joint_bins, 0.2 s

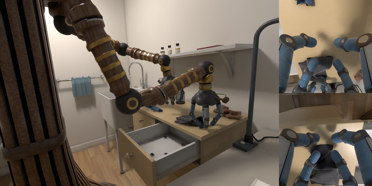R joints 15 14 -7 96 2 -108 -138, 637 -336 181, 3 0 -100, -64 77 -2, 43, tips 0 -31 178, 31 0 178, 0 31 178, -32 0 178. L joints 19 74 -107 91 65 -67 -56, 667 -62 246, 14 -10 -98, 72 70 3, 60, tips 0 39 179, 40 0 179, 0 -40 179, -40 0 179. Torso joints 462. Base. Camera 0 -781 494, 48 86 -18, 86 -50 -7

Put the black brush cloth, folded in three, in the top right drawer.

128 129 128 122 128 130 130 59 128 128 128 128 128 128 128 128 128 128 128 128 128 128 128 128 128 128 128 78 128 128 128 128 128 128 128 128 128 128 128 128 128 128 128 128
